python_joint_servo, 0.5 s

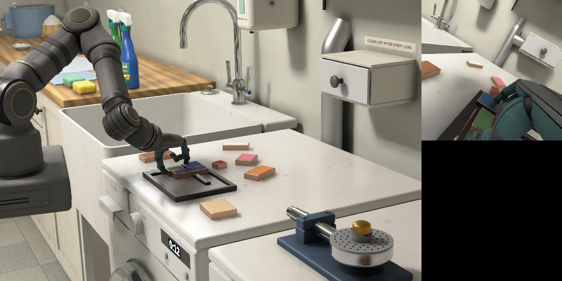R joints -42 57 -72 138 125 89 -110, 423 -32 878, 17 37 -91, 95 18 25, 29, tips 13 10 104, 12 68 106, 5 36 61. Torso joints 537. Base. Camera 127 -1579 1373, 23 93 -27, 97 -25 -4
arm.servo_j([-0.727, 1.001, -1.264, 2.415, 2.175, 1.550, -1.928])
arm.gripper.move(0.029)
arm.move_thumb(0.013, 0.010, 0.104)
arm.move_index(0.012, 0.068, 0.106)
arm.move_middle(0.005, 0.036, 0.061)
torso.move(0.537)
base.move(0.000, 0.000, 0.000)

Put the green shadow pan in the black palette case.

arm.servo_j([-0.735, 0.992, -1.273, 2.393, 2.167, 1.531, -1.902])
arm.gripper.move(0.032)
arm.move_thumb(0.013, 0.008, 0.104)
arm.move_index(0.012, 0.071, 0.106)
